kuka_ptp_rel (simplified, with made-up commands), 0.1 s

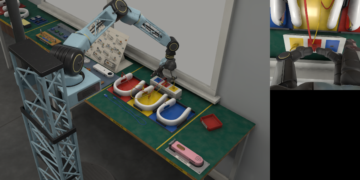R joints -24 80 -43 74 -126 -56 57, 814 -13 86, -13 -2 -99, -4 100 -2, 8, tips 0 -18 158, 30 106 172, 0 13 161, -30 95 176. Torso joints 698. Base. Camera -637 -1230 1489, 54 57 -62, 73 -68 0

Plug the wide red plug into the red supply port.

PTP_REL {A1 0.00, A2 0.05, A3 0.01, A4 -0.05, A5 0.01, A6 0.00, A7 0.02}
GRIP(0.0)
